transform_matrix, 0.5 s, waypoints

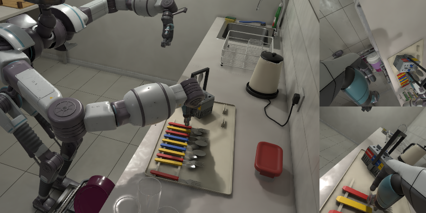R 847 -17 949, 1 4 -100, 5 100 4, 4, tips 21 41 153, 24 76 155, 9 54 93. L 588 413 1140, 16 -99 0, -1 0 100, 29, tips 22 -34 153, 30 -82 155, 6 -83 154. Base. Camera 1009 -1040 1699, -23 80 -56, 94 32 7
right matrix: -0.999 0.047 0.007 0.847 0.047 0.998 0.037 -0.017 -0.006 0.038 -0.999 0.949; gripper: 0.004; thumb: 0.021 0.041 0.153; index: 0.024 0.076 0.155; middle: 0.009 0.054 0.093
left matrix: 0.987 -0.007 0.160 0.588 0.160 0.003 -0.987 0.413 0.006 1.000 0.004 1.140; gripper: 0.029; thumb: 0.022 -0.034 0.153; index: 0.030 -0.082 0.155; middle: 0.006 -0.083 0.154
base: 0.000 0.000 0.000

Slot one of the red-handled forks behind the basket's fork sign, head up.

right matrix: -0.999 0.046 0.006 0.845 0.046 0.998 0.038 -0.017 -0.004 0.038 -0.999 0.923; thumb: 0.021 0.040 0.153
left matrix: 0.987 -0.007 0.160 0.587 0.160 0.002 -0.987 0.412 0.006 1.000 0.003 1.140; middle: 0.006 -0.082 0.154
